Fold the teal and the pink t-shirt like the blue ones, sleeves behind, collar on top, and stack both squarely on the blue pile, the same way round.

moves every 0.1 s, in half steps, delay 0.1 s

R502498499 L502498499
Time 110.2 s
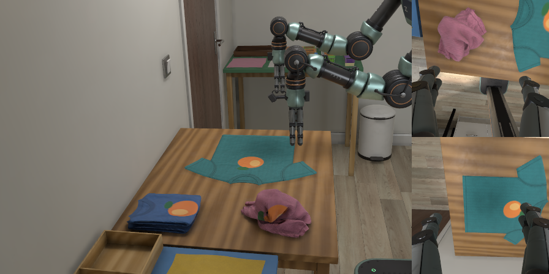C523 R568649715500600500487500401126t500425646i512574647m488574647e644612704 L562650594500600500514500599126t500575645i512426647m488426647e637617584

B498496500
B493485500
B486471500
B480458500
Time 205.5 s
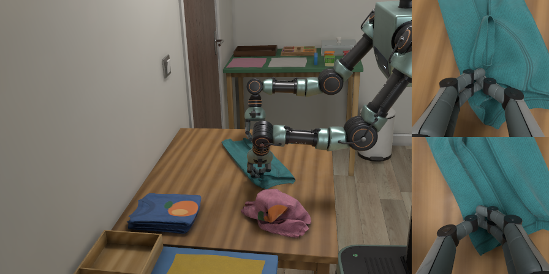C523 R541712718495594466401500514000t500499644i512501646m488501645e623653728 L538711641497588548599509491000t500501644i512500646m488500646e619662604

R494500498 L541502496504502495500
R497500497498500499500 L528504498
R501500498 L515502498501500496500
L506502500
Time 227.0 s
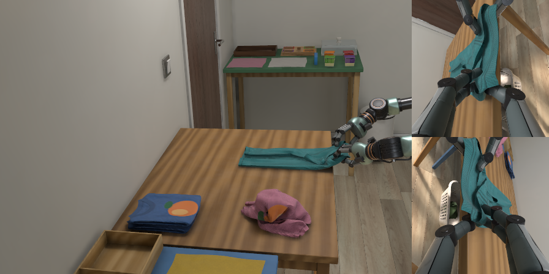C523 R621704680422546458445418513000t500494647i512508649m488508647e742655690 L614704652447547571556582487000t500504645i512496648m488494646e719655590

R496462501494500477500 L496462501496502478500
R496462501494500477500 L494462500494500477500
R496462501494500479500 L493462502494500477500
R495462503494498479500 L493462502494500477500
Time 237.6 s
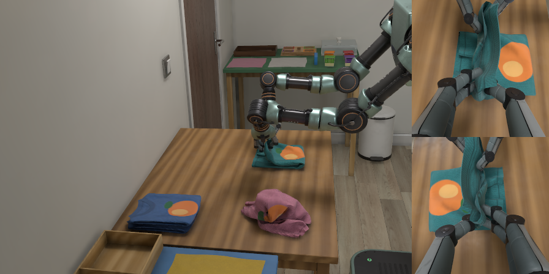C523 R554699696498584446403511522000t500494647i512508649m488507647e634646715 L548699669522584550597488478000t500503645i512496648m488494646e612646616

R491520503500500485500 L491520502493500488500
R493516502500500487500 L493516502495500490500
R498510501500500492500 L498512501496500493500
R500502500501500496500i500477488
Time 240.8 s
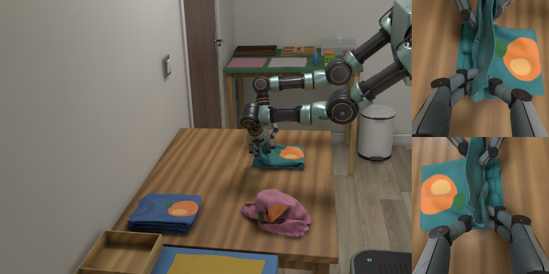C523 R551703697500585448403513522022t500481645i512519646m488520646e629641716 L545703669522586547597487478020t500518645i512481646m488481646e607641617

R498496501505500510500t500494500m500505500 L496496501501500511500t500507500i500494500m500494500
R498496501505500510500 L496496501501500511500
R498498501503500509500 L496496501501500511500
R495496503503500509500 L496498501501500511500
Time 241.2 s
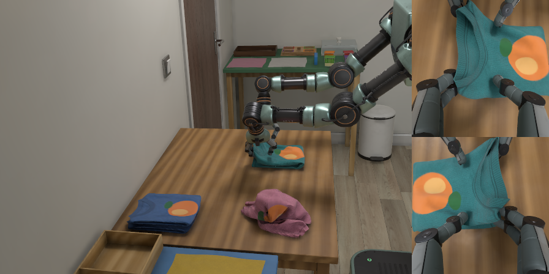C523 R549703697494587451403506522040t500471645i512528646m488528646e632644714 L543703669516587547597494478040t500529646i512472646m488472646e610644617

R495498503505500510500 L495498503499500510500
R493498502505500510500 L495496503499500510500
R493496502505500510500 L493496502501500511500
R493496502505500510500 L494498500500500513500
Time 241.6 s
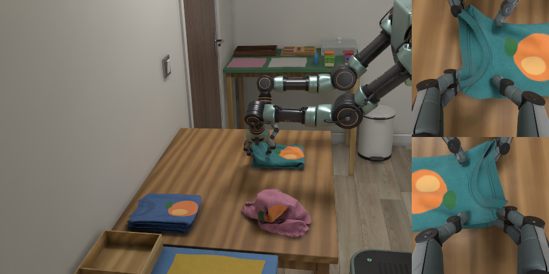C523 R547703698488588454403499522040t500471645i512528646m488528646e634646713 L541703670509588547598501478040t500529645i512472646m488472646e612646617

R491498502507500512500 L491498502502500515500
R489498501506500516500 L489496503501500517500
R487496502505500518500 L484496504503500518500
R484496504505500518500 L484498504503500518500
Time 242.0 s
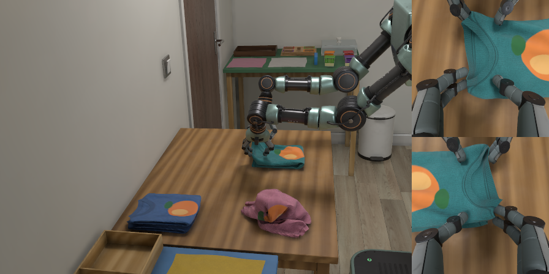C523 R545703699479588457403488522040t500471645i512528646m488528646e636648712 L538702670500588548597512478040t500529645i512472646m488472646e615648618

R482496505507500519500 L484498504503500518500
R482496505507500517500 L482496505502500520500
R480498504507500517500 L480498504502500520500
R477498506505502518500 L477498506502500520500
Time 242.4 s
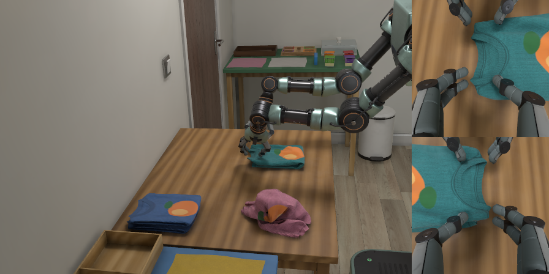C523 R540702700469587461405475521040t500471645i512528646m488528646e638650711 L534702671489586549594525478040t500529645i512472646m488472646e617650618

R475500505505502518500 L475498505502498520500
R477498506506502516500 L477498506501498517500
R486498504505500512500 L486498504501500511500
R496498501
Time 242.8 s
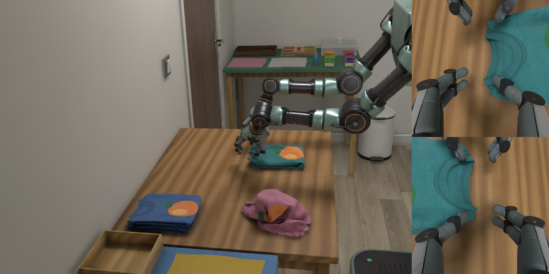C523 R535702701458584464409463521040t500471645i512528646m488528646e639650710 L528702672478584550591536479040t500529645i512472646m488472646e617650618

hold
hold
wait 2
L502498501
R502498501 L500498500
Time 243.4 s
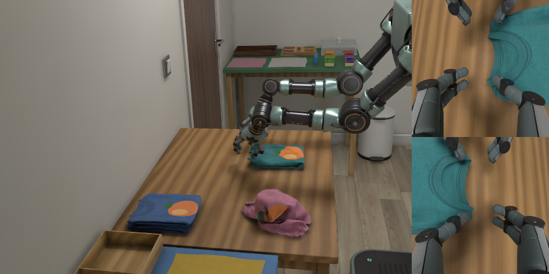C523 R534702701457583465410462520040t500471645i512528646m488528646e639650710 L528703672477583550590537479040t500529645i512472646m488472646e617650618

hold
hold
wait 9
R507490498 L509492498
R514484496 L514484496
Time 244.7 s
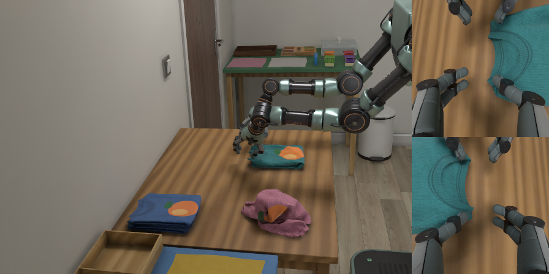C523 R535702701457583465410462520040t500471645i512528646m488528646e639651710 L528702672477583550590537479040t500529645i512472646m488472646e618650618

R523476494 L523476494
R528474492 L527472494
R536476490498498499500 L536476492502500501500
R543486488494498500500 L544486492506502500500
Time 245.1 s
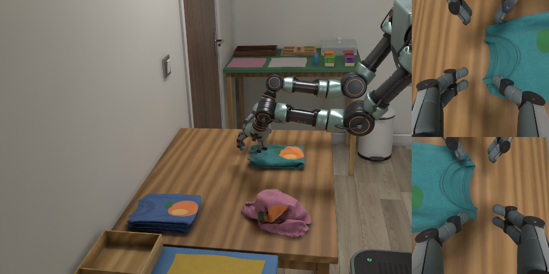C523 R540697700457583464410462520040t500471645i512528646m488528646e644654708 L533697671477583551590538480040t500529645i512472646m488472646e623654618

R546492487491496502500 L548494492509504498500
R548496485491496503500 L548496492509504497500
R548496485491496503500 L548496492509504497500
R548500485489496501500 L548498492509504497500
